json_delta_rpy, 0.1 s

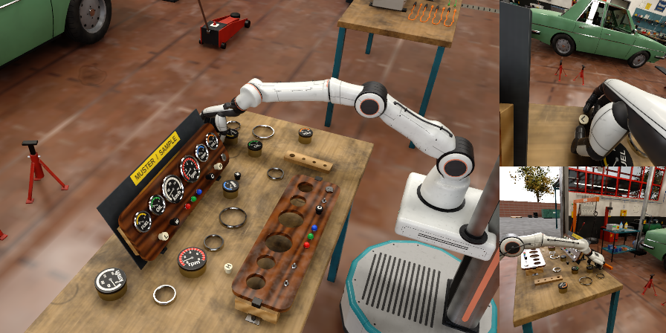R 946 133 4, 12 35 -93, 94 -35 -1, 20, tips 24 38 155, 24 96 157, 9 62 105, -14 57 94, -30 55 84. Base. Camera 227 1493 1114, 29 -73 -62, -92 -39 3

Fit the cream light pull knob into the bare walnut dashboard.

{"arm": {"grip": 0.12, "thumb": {"thumb_x": 0.9, "thumb_y": 4.5, "thumb_z": -0.7}, "index": {"index_x": 1.7, "index_y": -4.8, "index_z": 0.4}}}
